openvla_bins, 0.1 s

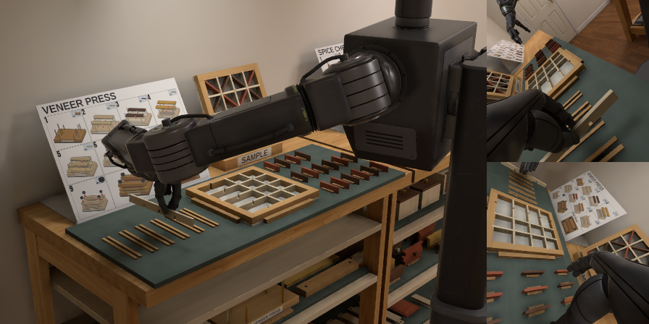R 238 -107 1835, 0 94 35, -100 -1 2, 81, tips 13 -11 103, 20 89 104, 5 90 105, -9 33 56, -18 32 50. L -169 104 1501, -1 94 34, -73 23 -65, 2, tips 13 -34 105, 18 -49 106, 3 -48 105, -8 -34 56, -18 -33 50. Base. Camera 705, 0 -94 -35

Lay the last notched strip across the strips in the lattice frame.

128 128 128 128 128 128 255 128 128 128 128 128 128 128 128 128 128 128 128 128 128 128 141 124 140 128 128 128 0 128 128 128 128 128 128 128 128 128 128 128 128 128 128 128 128 128 128
